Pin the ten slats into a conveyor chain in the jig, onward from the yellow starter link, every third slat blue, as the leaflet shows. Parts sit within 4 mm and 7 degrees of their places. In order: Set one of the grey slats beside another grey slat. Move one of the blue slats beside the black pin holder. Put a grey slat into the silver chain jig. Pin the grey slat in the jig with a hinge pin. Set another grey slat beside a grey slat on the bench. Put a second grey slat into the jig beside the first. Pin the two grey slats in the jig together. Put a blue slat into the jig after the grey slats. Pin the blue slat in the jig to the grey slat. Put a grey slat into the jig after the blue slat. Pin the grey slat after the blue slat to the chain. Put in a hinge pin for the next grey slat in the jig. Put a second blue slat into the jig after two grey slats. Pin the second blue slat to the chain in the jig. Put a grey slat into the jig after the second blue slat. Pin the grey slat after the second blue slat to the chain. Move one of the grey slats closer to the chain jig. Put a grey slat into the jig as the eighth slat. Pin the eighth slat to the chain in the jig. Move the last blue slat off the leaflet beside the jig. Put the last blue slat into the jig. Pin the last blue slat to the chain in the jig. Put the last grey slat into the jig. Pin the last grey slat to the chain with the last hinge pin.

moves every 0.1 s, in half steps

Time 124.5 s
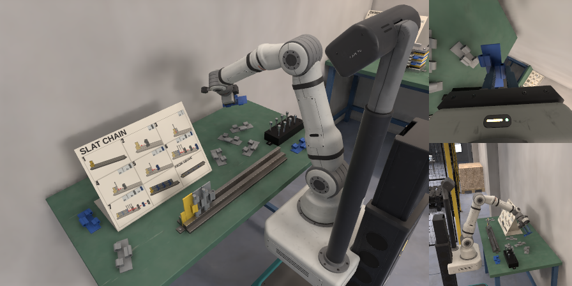C536 R519651556531566569499428569022e562571458

R573458528536554512500
R575458529536554512500
R577456531534552511500
R575458529533546509500
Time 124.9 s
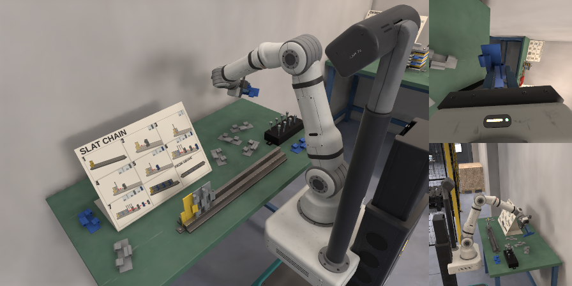C536 R535642562552552568528414543022e562572461

R570462525529540508500
R555470519521530506500
R541476515514522504500
R527484509508512502500
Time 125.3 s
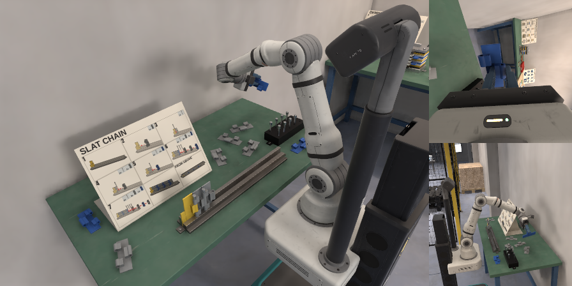C536 R546636566563545563539411524022e563572464

R515490506
hold
R502498501
hold
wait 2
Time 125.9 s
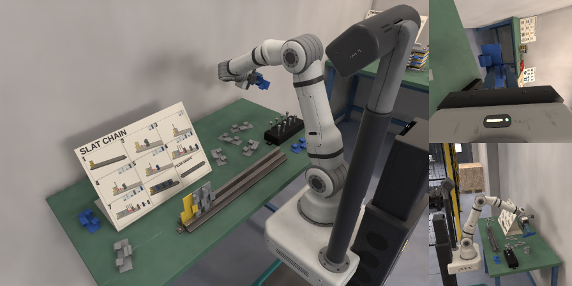C536 R547635567564544563539411523022e564572464

B498500504
B495500512
B491500524
R499498498 B488500537
